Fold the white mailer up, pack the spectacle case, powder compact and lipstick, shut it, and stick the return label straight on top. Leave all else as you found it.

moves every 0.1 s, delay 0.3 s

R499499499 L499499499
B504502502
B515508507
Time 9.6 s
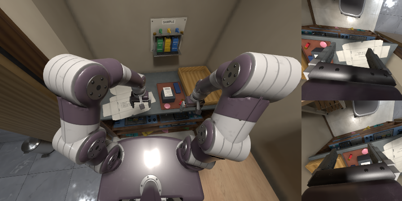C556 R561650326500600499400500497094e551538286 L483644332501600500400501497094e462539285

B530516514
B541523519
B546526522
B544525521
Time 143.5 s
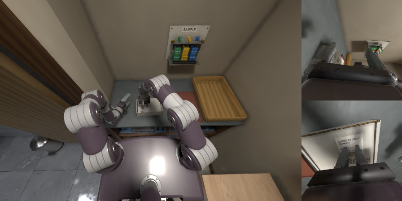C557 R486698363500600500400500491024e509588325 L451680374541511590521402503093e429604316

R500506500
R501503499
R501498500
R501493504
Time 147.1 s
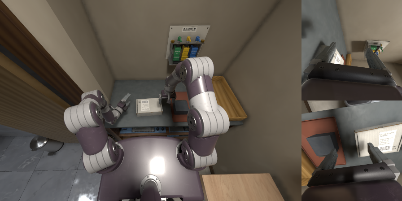C556 R529672356500600500400500491094e537559315 L450680374541511590521402503093e428604316

hold
hold
hold
hold
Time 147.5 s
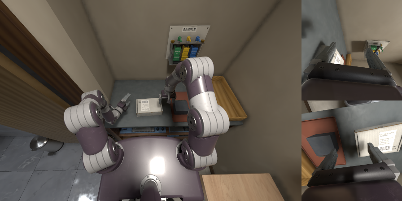C557 R529672356500600500400500491094e537559315 L450680374541511590521402503093e429604316

done
